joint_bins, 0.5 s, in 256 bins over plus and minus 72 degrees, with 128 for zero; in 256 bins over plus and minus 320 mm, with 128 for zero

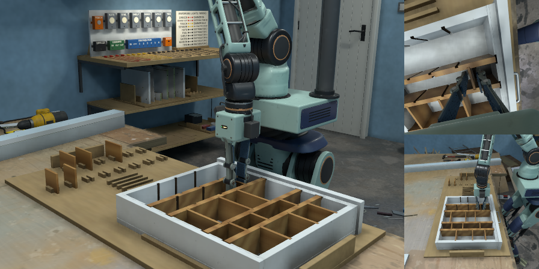R joints 5 37 38 126 -47 31 -21, 370 176 848, 0 0 -100, -100 1 0, 24. Torso joints 370. Base. Camera 1201 867 1268, -69 -67 -26, -70 72 1

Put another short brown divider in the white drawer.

144 118 141 128 142 138 112 44 128 128 128 128
